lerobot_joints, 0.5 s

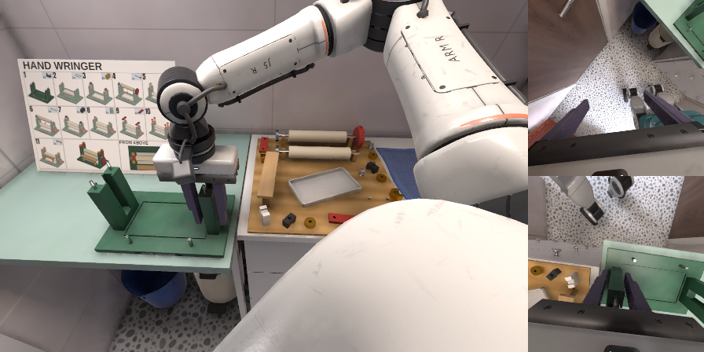R joints 121 46 -125 114 -74 72 -70, 415 -216 942, 0 0 -100, 77 63 0, 40. L joints -12 129 43 110 135 -98 42, 335 286 1176, 0 0 -100, 0 -100 0, 128. Torso joints 358. Base. Head -48 42. Camera 126 -62 1334, 50 -55 -67, -74 -67 0
{"right_j1.pos": 121.0, "right_j2.pos": 45.7, "right_j3.pos": -124.8, "right_j4.pos": 113.7, "right_j5.pos": -74.3, "right_j6.pos": 71.6, "right_j7.pos": -70.5, "right_grip.pos": 31, "left_j1.pos": -11.8, "left_j2.pos": 129.0, "left_j3.pos": 42.6, "left_j4.pos": 109.9, "left_j5.pos": 135.2, "left_j6.pos": -97.6, "left_j7.pos": 42.2, "left_grip.pos": 100, "t1.pos": 358.3, "forward.pos": 0.0, "left.pos": 0.0, "turn_left.pos": 0.0, "pan.pos": -47.6, "tilt.pos": 42.0}

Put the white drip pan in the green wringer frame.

{"right_j1.pos": 125.9, "right_j2.pos": 46.2, "right_j3.pos": -121.5, "right_j4.pos": 112.3, "right_j5.pos": -68.7, "right_j6.pos": 77.8, "right_j7.pos": -72.4, "right_grip.pos": 31, "left_j1.pos": -11.7, "left_j2.pos": 128.9, "left_j3.pos": 42.6, "left_j4.pos": 110.0, "left_j5.pos": 135.2, "left_j6.pos": -97.5, "left_j7.pos": 42.2, "left_grip.pos": 100, "t1.pos": 358.6, "forward.pos": 0.0, "left.pos": 0.0, "turn_left.pos": 0.0, "pan.pos": -47.6, "tilt.pos": 42.0}
